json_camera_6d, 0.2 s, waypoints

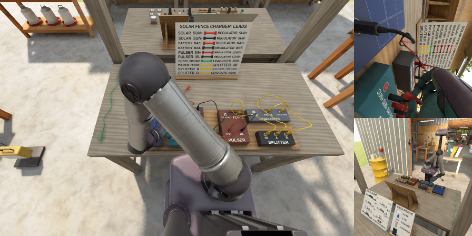R 6 66 745, 81 27 51, 1 -89 45, 0, tips 18 36 105, 18 57 108, 6 45 63, -10 43 56, -22 42 51. Base. Head 0 62. Camera 1643, 0 -47 -88
{"arm": {"position": [0.006, 0.066, 0.745], "rotation": [-0.580, 0.361, 0.730, 0.013, -0.892, 0.452], "gripper": 0.000, "thumb": [0.018, 0.036, 0.105], "index": [0.018, 0.057, 0.108], "middle": [0.006, 0.045, 0.063], "ring": [-0.010, 0.043, 0.056], "little": [-0.022, 0.042, 0.051]}, "base": [0.000, 0.000, 0.000], "head": [-0.001, 1.081]}

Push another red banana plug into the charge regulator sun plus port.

{"arm": {"position": [0.009, 0.072, 0.761], "rotation": [-0.583, 0.359, 0.729, 0.013, -0.893, 0.450], "gripper": 0.000, "thumb": [0.021, 0.056, 0.093], "index": [0.024, 0.035, 0.089], "middle": [0.007, 0.044, 0.062], "ring": [-0.010, 0.042, 0.056], "little": [-0.022, 0.042, 0.051]}, "base": [0.000, 0.000, 0.000], "head": [-0.001, 1.081]}
